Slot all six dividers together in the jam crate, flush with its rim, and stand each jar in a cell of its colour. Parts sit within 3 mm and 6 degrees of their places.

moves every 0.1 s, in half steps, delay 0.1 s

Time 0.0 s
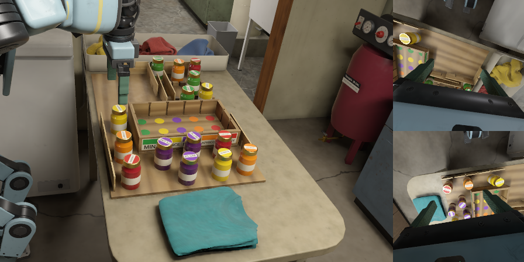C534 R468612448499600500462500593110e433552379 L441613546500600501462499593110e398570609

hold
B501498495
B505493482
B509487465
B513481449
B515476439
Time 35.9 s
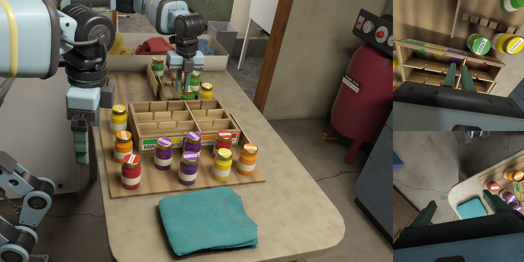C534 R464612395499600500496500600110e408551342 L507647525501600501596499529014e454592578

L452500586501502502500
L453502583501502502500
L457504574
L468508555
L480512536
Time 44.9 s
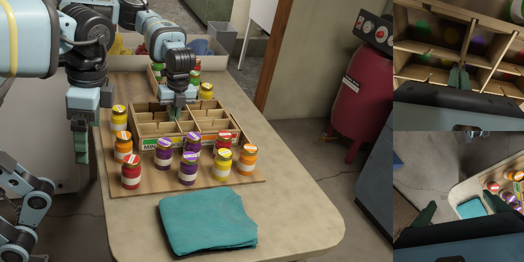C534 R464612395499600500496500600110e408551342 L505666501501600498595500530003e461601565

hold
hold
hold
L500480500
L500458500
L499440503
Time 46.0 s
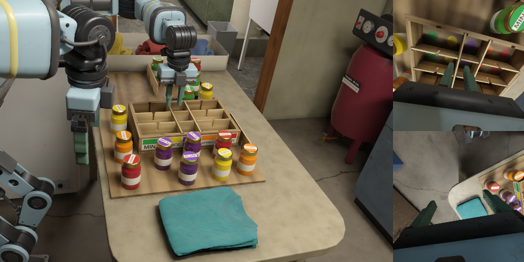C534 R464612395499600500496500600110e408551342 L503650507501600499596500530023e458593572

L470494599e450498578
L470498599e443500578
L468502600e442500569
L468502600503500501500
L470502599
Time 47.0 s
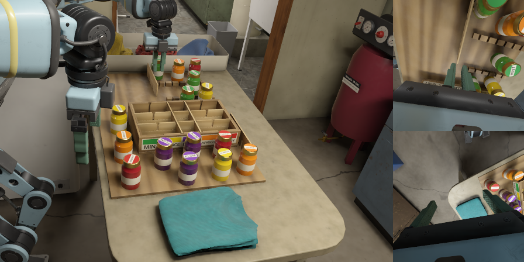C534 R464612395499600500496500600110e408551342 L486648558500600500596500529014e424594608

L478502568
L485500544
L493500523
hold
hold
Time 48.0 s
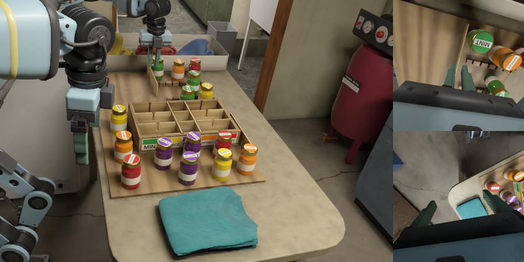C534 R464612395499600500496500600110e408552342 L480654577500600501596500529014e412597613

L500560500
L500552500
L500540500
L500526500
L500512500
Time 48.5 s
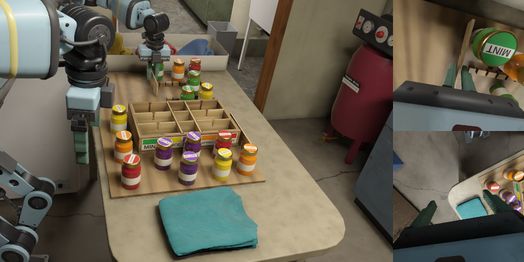C534 R464612395499600500496500600110e408552342 L480667577500600501596500529014e413601613

hold
hold
L500500500501500502486
hold
L500500500500500500500
hold
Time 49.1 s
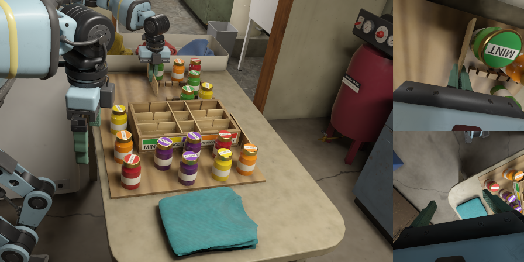C534 R464612395499600500496500600110e408552342 L480668577499600501596500529004e413602613

hold
hold
L500480500
L501456497
L503432489
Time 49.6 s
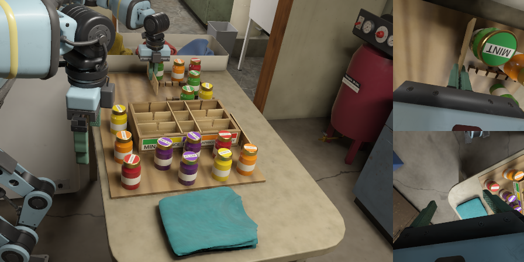C534 R464612395499600500496500600110e408552342 L480665577500600501596500529003e413601613

L503418475e510476496
L505422447e530472488
L510436421
L510460407
L514474397
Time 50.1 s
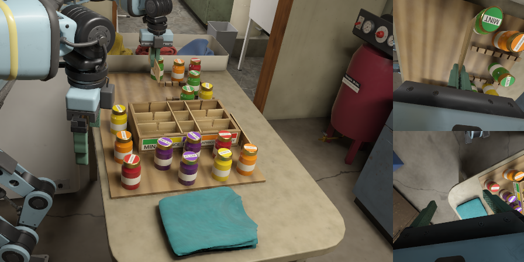C534 R464612395499600500496500600110e408553342 L482647564500600501596500529003e419596611

L512490394
L512496391
L512500394e568492443
L512502394e565492441
L513502393e563494435
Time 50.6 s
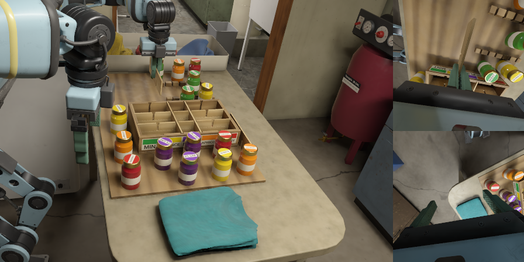C534 R464611395499600500496500600110e408552342 L486644535500600501596500529003e438594598

L511504392
L512500394499500498500
L512506394
L512512403
L509518419e533502435
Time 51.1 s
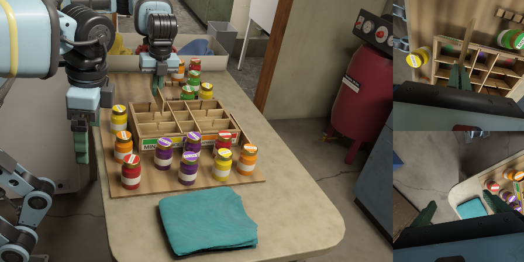C534 R464612395499600500496500600110e408552342 L489646506500600501596500529003e455594577

L505526447
L502526477
L501518494
hold
hold
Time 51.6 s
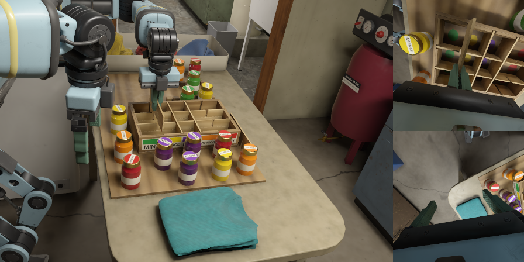C534 R464612395499600500496500600110e408552342 L490651496500600501596499529003e460596567

hold
L500502500
L500504500498498501500
L500508500
L500510500
L500512500
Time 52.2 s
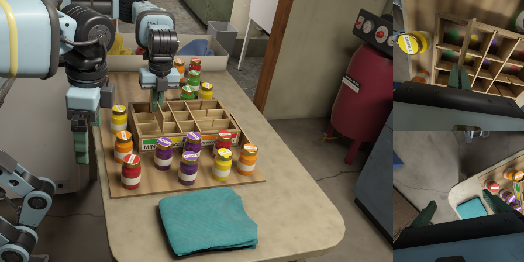C534 R464612395499600500496500600110e408552342 L490652496500600500595500530003e460597567

L500512500
L500508500
hold
hold
L500514500
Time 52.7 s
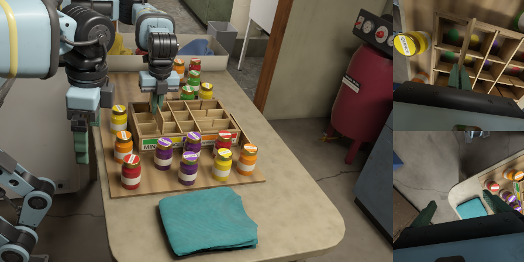C534 R464612395499600500496500600110e408552342 L490654496500600500595500530003e460598567

L500526500499502498500
L500532500
L500534500
L500534500
L500532500
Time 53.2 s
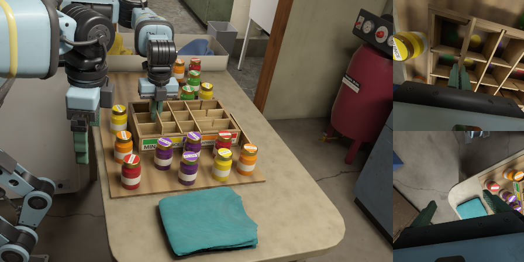C534 R464612395499600500496500600110e408552342 L490660496501600500596499529003e460601567

L500530500
L500528500
L500522500
L500516500
hold
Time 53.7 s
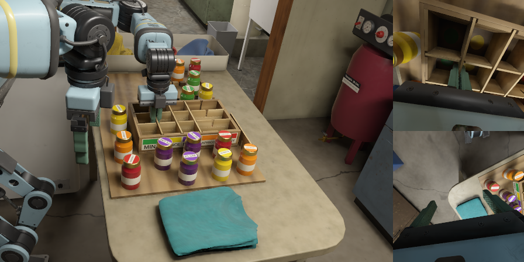C534 R464612395499600500496500600110e408552342 L490666496501600500596499529003e460604567

L500508500500500500521
hold
L500506500
hold
hold
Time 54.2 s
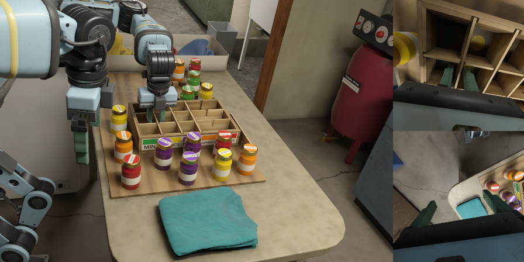C534 R464612395499600500496500600110e408552342 L490667496501600500596499529024e460605567

hold
hold
L500484500e501484502
L500464500
L500442500
L500426500
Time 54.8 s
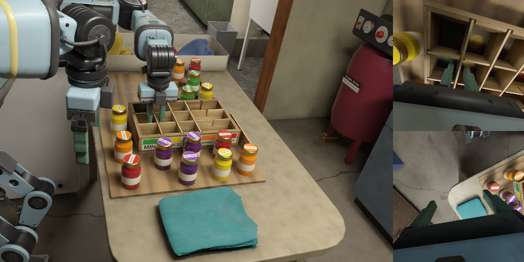C534 R464612395499600500496500600110e408552342 L490662496501600500596499529024e460602567

L500422500
L500426500
L500444500
L500462500e498474501
L500482500
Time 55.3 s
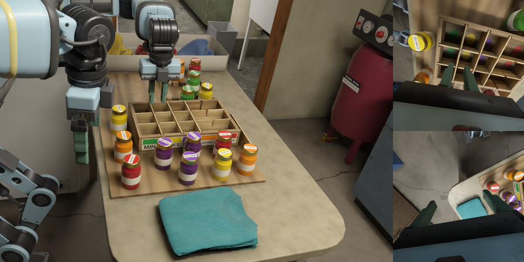C534 R464612395499600500496500600110e408552342 L490644496501600500596499529024e460594567

hold
hold
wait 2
B502498496
B509492483
B519483466
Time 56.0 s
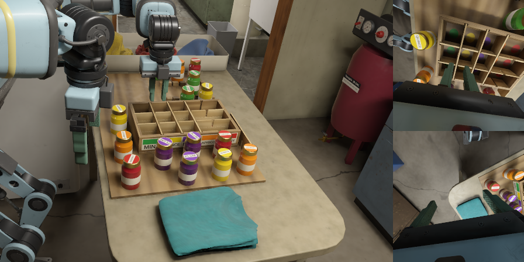C534 R464611394500600500497500600110e408552342 L491642495501600500596499528024e461591567

B527474452
B531470444
B531471444
B527474451
L498498504 B520481463
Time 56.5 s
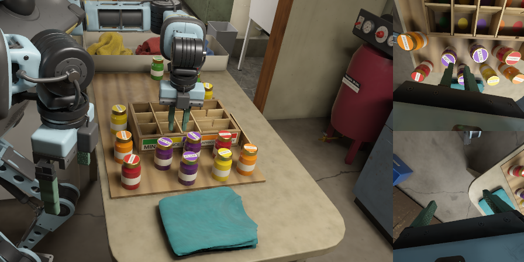C534 R463612362499600501516499599110e398552323 L508642456501600500600499510024e489591536

B510490480
hold
hold
hold
hold
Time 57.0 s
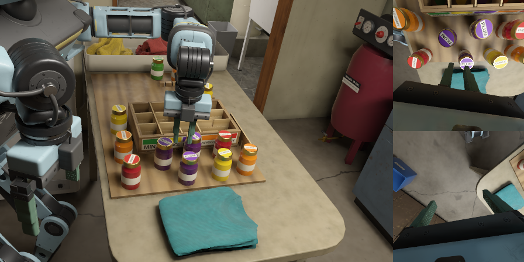C534 R461611355500600500521500598110e393552316 L511642446501600500600499505024e499591522

hold
hold
hold
L516502514500498500490
L536504527500496500500
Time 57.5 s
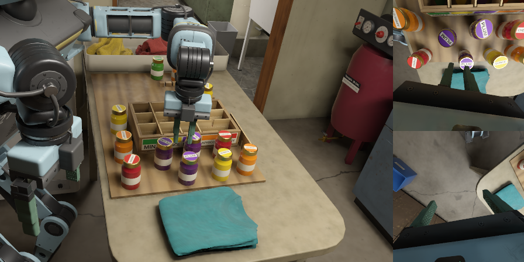C534 R461612354499600500521500598110e394552317 L511642446501600500600499505024e499591522

L556508545500492500500
L570510555500490500500
L580510564500490500500
L582508564500490500500
L581510565500488500500e495498522
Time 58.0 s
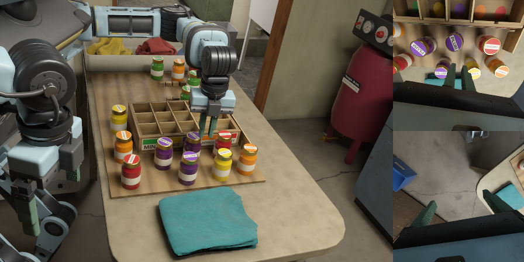C534 R461612354500600500521500598110e394552317 L527644458500600500599500512014e498594530

L581510565500488500500
L582510564502490499500
L582510564502490499500
L579510562499490498500
L571508557499490498500
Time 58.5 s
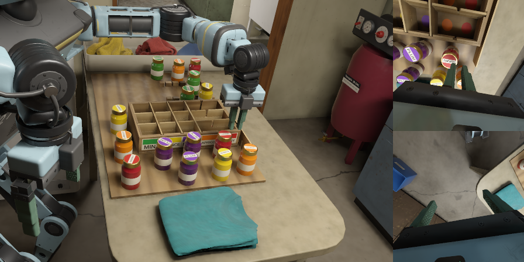C534 R461612354500600500521500598110e394552317 L551647478500600500597500523014e497595533

L555506543502492499500
L539504528502494499500
L520502513
hold
hold
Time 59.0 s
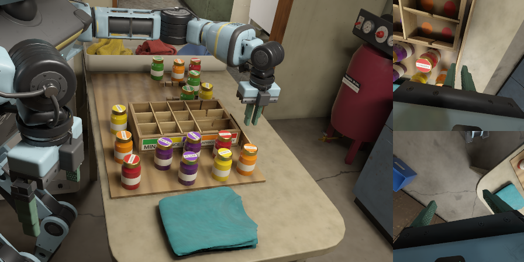C534 R461612354499600500521500598110e394552317 L562649487500600500596500528014e498596530

hold
L499520498
L500540496
L501554497500502500500e501518497
L499556498
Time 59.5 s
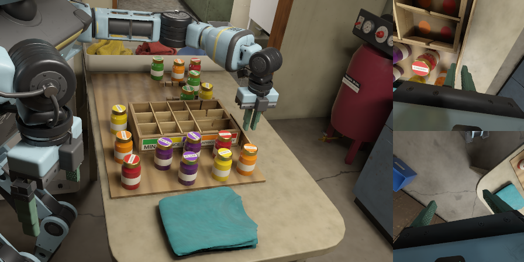C534 R461612354499600500521500598110e394552317 L561653486500600501596500528014e498598530

L499556498
L500554500
L500542500
L500528500
L500512500
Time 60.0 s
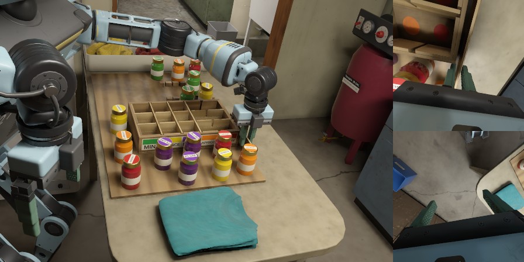C534 R461612354499600500521500598110e394552317 L561668486500600500596500527014e498604529

hold
hold
L500500500500500500486
hold
hold
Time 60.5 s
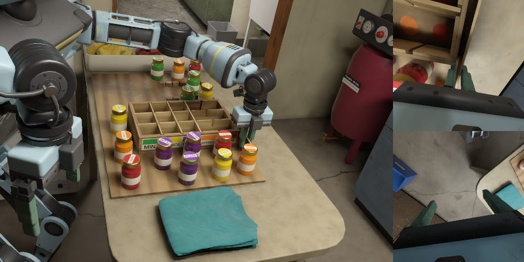C534 R461612354499600500521500598110e394552317 L561669486500600500596500527005e498605529

hold
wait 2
L500480500
L500456500
L500428500
L496414500e500454507
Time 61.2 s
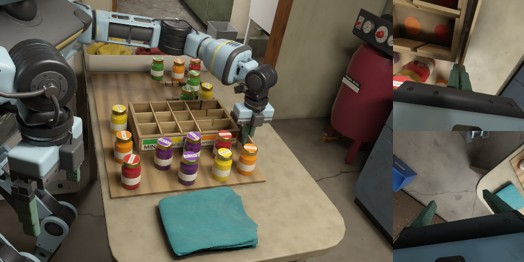C534 R461612354499600500521500598110e394552317 L562664486500600500596500527003e498603530

L480418510500498500500
L459436521
L434460534
L416480543501498502500
L414502544e458498587
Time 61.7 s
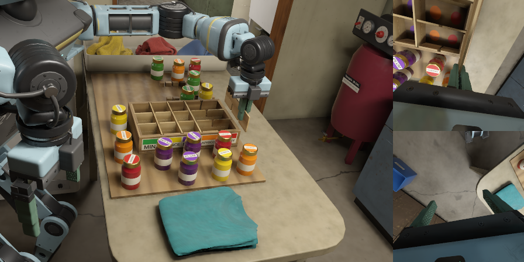C534 R461612354499600501521500598110e394552317 L553646490501600501596499528003e494594541

L424518538499498503500
L453530522
L479534511
L494522501
L500508500
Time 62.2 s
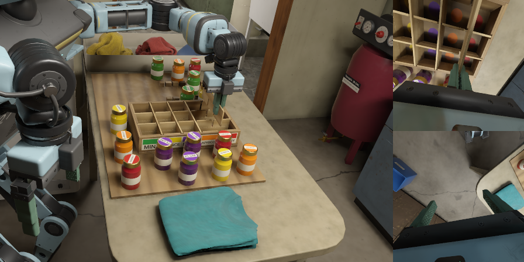C534 R461612354500600501521500598110e394552317 L537650498500600500596500529003e486596556

hold
hold
L500502500
L500506500502500499500
L500510500
L500510500503500501500
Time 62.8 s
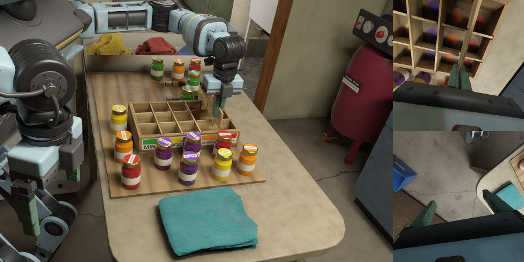C534 R461612354499600500521500598110e394552317 L537652498500600501596499530003e486597556

L500510500
L500512500
L500512500
L500510500
L500512500
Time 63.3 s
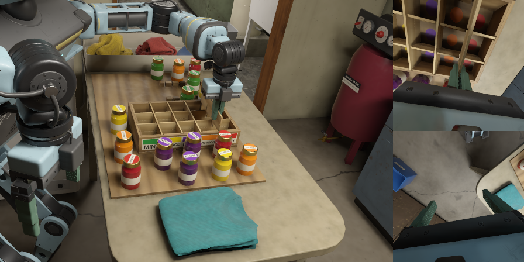C534 R461612354499600500521500598110e394552317 L537654498500600502596499530003e487598556

L500512500
hold
L499504503
hold
hold
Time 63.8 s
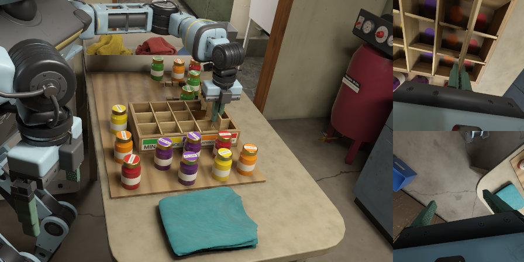C534 R461612354499600500521500598110e394552317 L537656498500600502596499530003e487598555

L499504503500500500514
hold
hold
hold
L498498504
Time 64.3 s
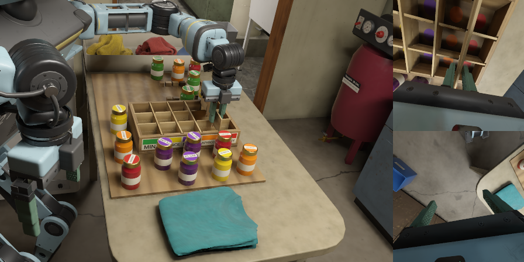C534 R461612354499600500521500598110e394552317 L537657498500600502596499530017e487599556

L494496518
L490494532497500499500
L487494543
L485494544497498499500
L489496535
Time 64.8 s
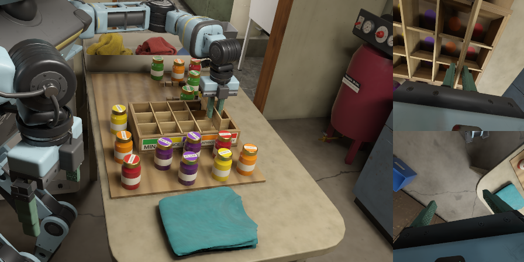C534 R461612354499600501521500598110e394552317 L535655504501600501595499530017e483599561

L495498522498500501500
L496498509
hold
L500500500
L502500499500500500483
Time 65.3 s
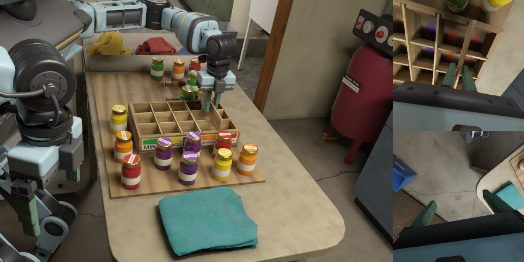C534 R461612354499600501521500598110e394552317 L533655510500600500595500530017e479599566

hold
L500500500
hold
hold
hold
L500512500
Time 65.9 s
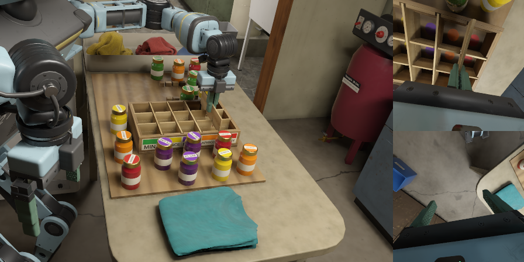C534 R461612354499600500521500598110e394552317 L533655510500600500595500530003e479599565

L501524502499500498500
L499532503e500506500
L498532501e500502500
L500530500
L500530500
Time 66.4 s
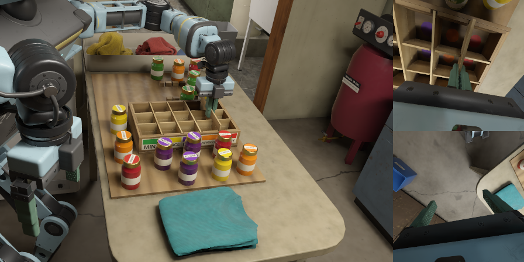C534 R461612354500600500521500598110e394552317 L533660510501600499595499530003e479600566

L501528502
L499526503
L498520501
L500514500
hold
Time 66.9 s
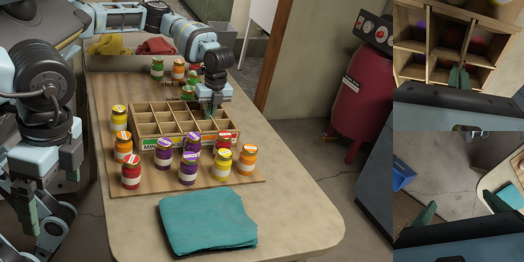C534 R461612354499600501521500598110e394552317 L533665510501600499595499530003e479602565

L500510500501500502521
hold
L500508500
L500500500500500500500
hold
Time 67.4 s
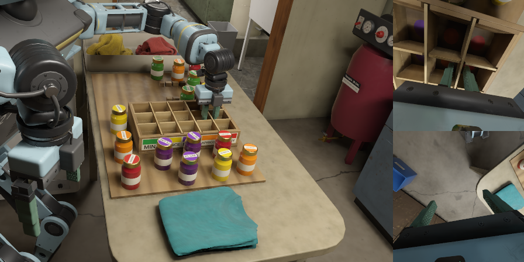C534 R461612354499600500521500598110e394552317 L533667510501600499595500530024e479602565

hold
hold
L500480500
L500458500
L499440498500502500500
L499436494500504500500
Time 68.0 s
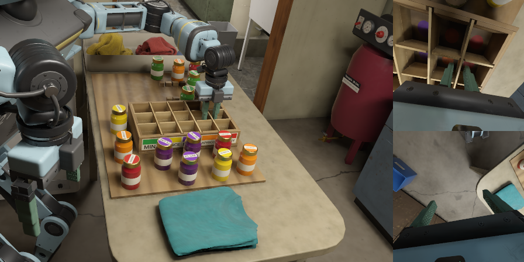C534 R461612354499600500521500598110e394552317 L533662510501600499595500530024e479601566

L493442478500512500500
L487456461500522500534
L482470448500530500500e520484476
L479482440503534501500e525486468
L478490438503534501500e526492465
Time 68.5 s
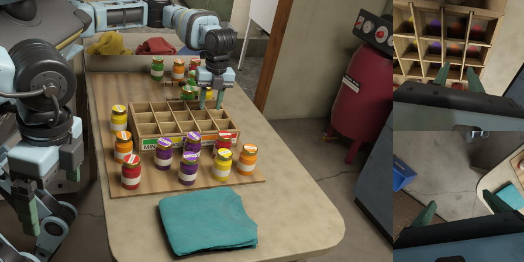C534 R461612354499600500521500598110e394552317 L531649502501600499599499515048e482596563

L480492437500534500500e524496466
L481496439500534500500e523496465
L479498440500534500500
L480498437500534500500
L479502440500532500500
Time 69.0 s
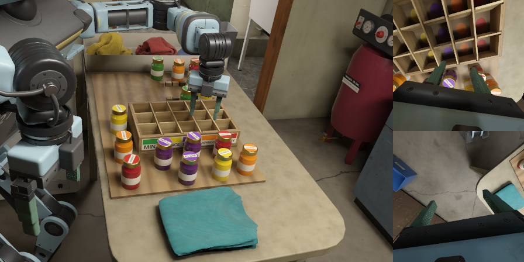C534 R461611354500600500521500598110e394552317 L525646485501600500598499482058e488594553

L480502442500532500500
L482506448501530502500
L486508459500522500500
L490510473500514500500
L494508487500508500500
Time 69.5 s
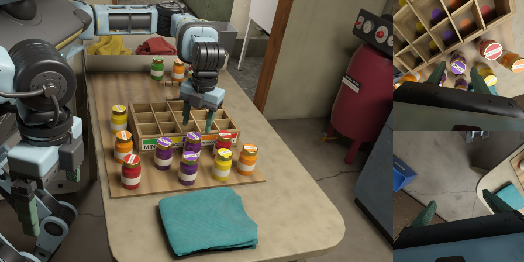C534 R461612354499600500521500598110e394552317 L520648471500600500590500456058e494595543

hold
hold
hold
L503518501e499502503
L503534501500498500500e499510503
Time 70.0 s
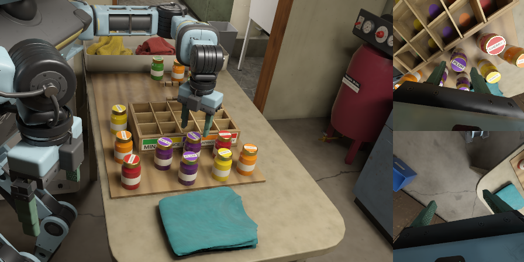C534 R461612354499600500521500598110e394552317 L520649469500600500588500453058e494596542

L501534502e500514500
L500524500e500508500
L500512500
hold
L499500498
